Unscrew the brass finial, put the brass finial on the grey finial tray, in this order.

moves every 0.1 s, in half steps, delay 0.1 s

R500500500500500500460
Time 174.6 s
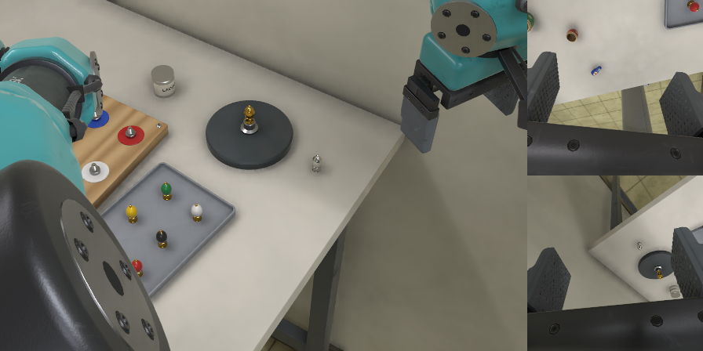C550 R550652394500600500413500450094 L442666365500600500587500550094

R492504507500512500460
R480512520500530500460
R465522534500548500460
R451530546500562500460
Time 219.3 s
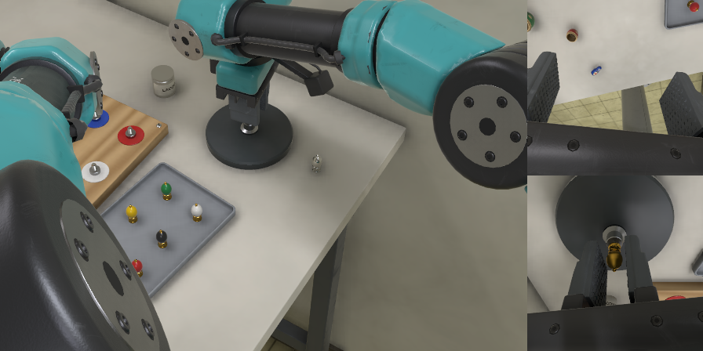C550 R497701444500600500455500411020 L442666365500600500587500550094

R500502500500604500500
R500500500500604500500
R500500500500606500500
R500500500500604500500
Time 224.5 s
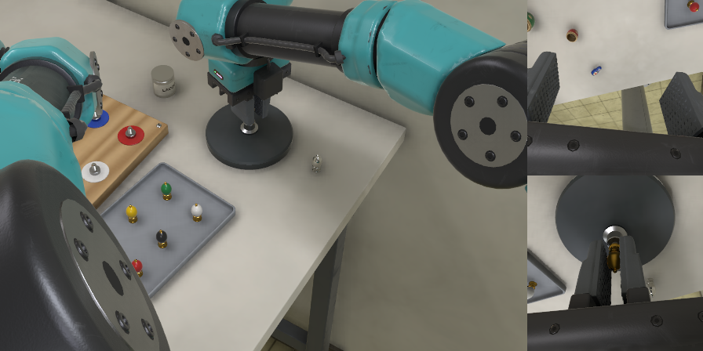C550 R497701444500600500578500562012 L442666365500600500587500550094

R500496500500570500500
R498502499500598500500
R500502500500604500500
R500502500499604502500
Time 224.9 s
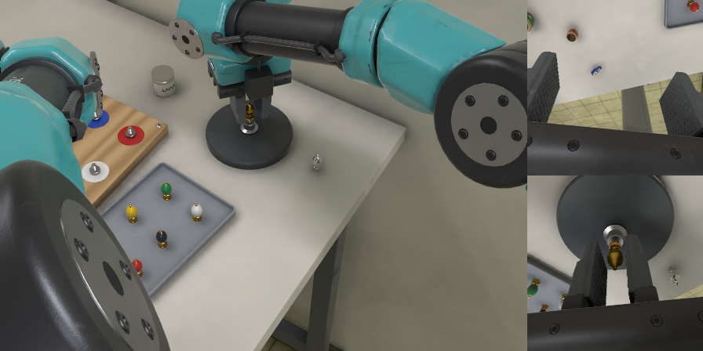C550 R497700444500600500598500522020 L442666365500600500587500550094

R500502500499604502500
R500500500500606500500
R500500500500604500500
R500500500499604502500
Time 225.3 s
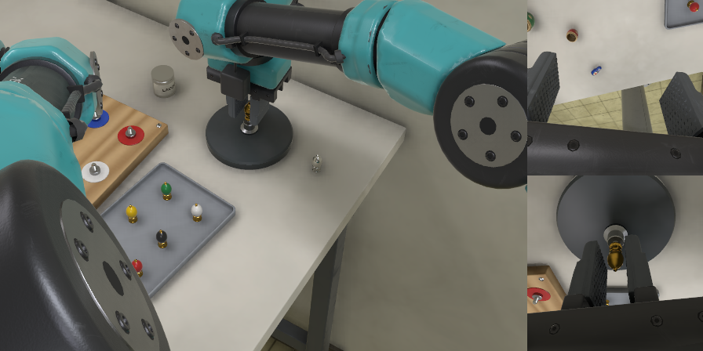C550 R497700444500600500584500446020 L442666365500600500587500550094

R500502500499606502500
R500500500498604499500
R500500500498604499500
R500500500500604500500
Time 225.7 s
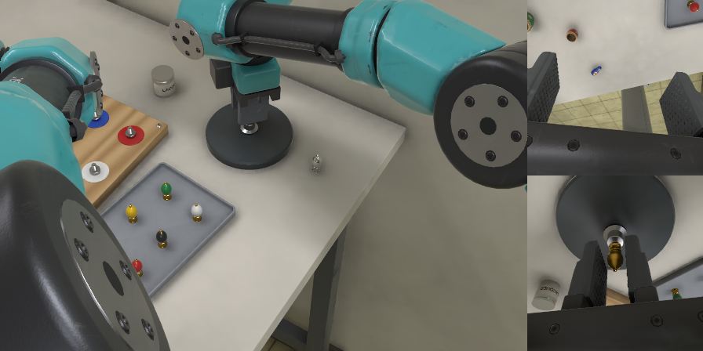C550 R497700444500600500520500402020 L442666365500600500587500550094

R500500500500604500500
R500500500500604500500
R500500500499606502500
R501500498499604502500
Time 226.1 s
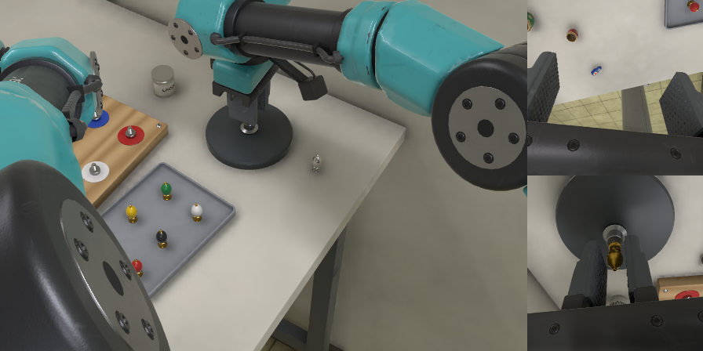C550 R497700444500600500444500417020 L442666365500600500587500550094

R501500498500604500500
R500500500500606500500
R499500502500604500500
R500502500500606500500
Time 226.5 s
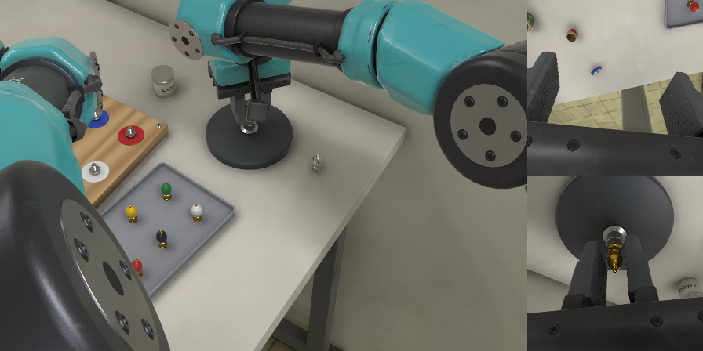C550 R497700444500600500402500481020 L442666365500600500587500550094

R500502500500604500500
R500500500499604502500
R500500500499606502500
R500500500500604500500
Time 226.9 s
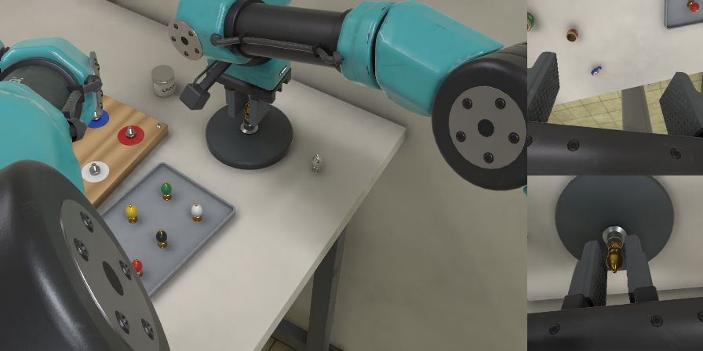C550 R497701444500600500418500557020 L442666365500600500587500550094

R500500500500604500500
R500500500500606500500
R500500500500606500500
R500500500500604500500
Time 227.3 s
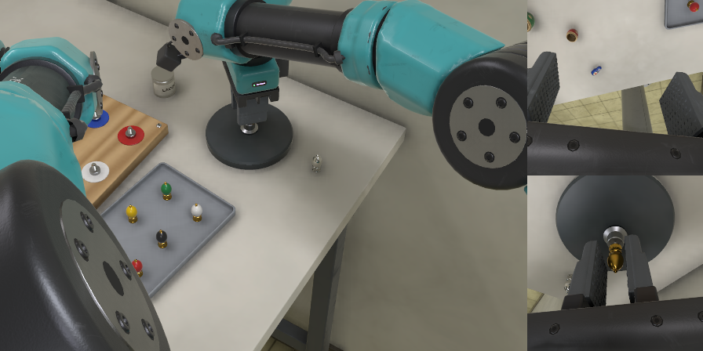C550 R497701444500600500484500599020 L442666365500600500587500550094

R500500500500590500500
R500500500500550500500
R500500500500516500500
hold
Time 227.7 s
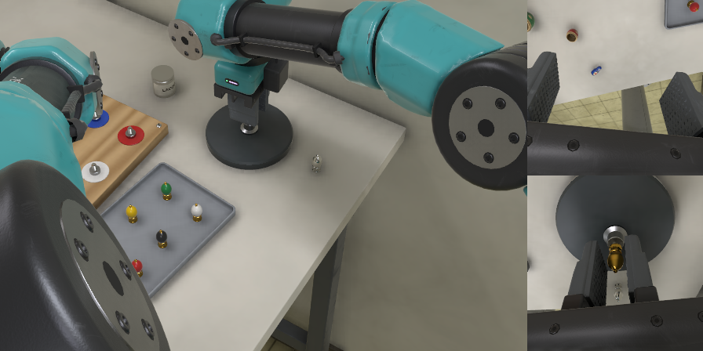C550 R497701444500600500544500590020 L442666365500600500587500550094

hold
R500500500500454500486
R500500500500410500500
R500500500500398500500
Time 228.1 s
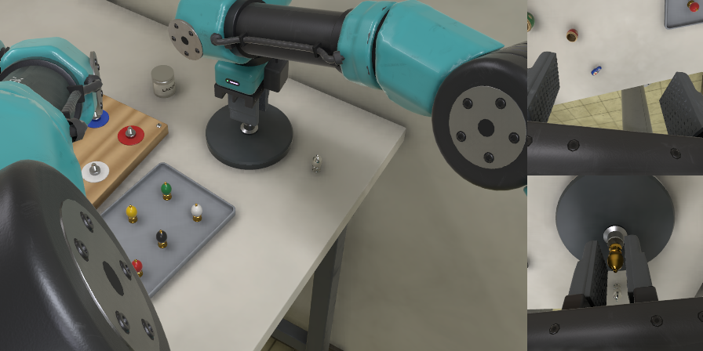C550 R497701444500600500532500595015 L442666365500600500587500550094

R500500500500396500500
R500500500500394500500
R500500500500394500500
R500498500500394500500
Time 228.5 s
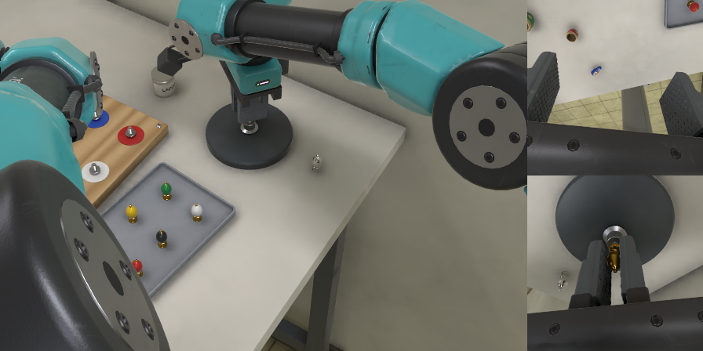C550 R497701444500600500456500590012 L442666365500600500587500550094

R500498500500396500500
R500498500500396500500
R500498500500396500500
R500498500500394500500
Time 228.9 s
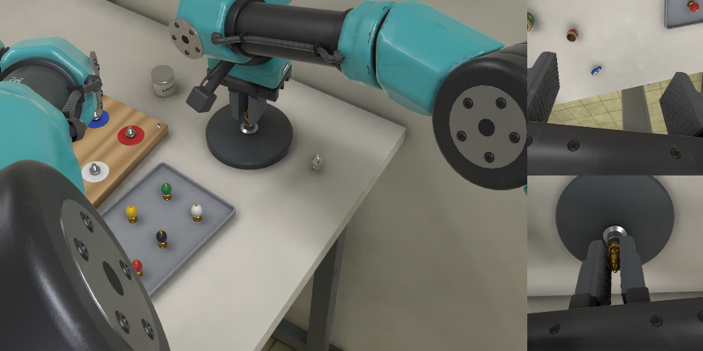C550 R497701444500600500405500531012 L442666365500600500587500550094

R500498500502396501500
R500498500502396501500
R500498500501394498500
R500498500501394498500
